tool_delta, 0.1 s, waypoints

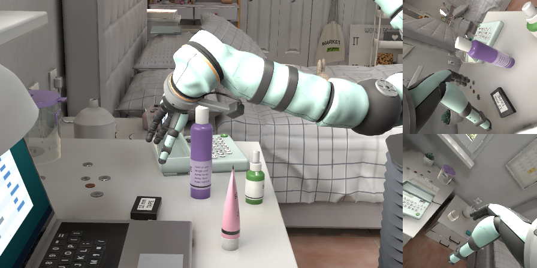R 168 101 1425, 0 100 0, -98 0 20, 81, tips 13 -10 103, 18 89 104, 3 90 105. L -66 320 946, -37 93 -5, 21 3 -98, 81, tips 13 10 103, 18 -89 104, 3 -90 105. Camera 1166, 1 30 95, 100 -2 0

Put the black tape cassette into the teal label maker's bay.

R500499500500500500500 L503498526498502493500
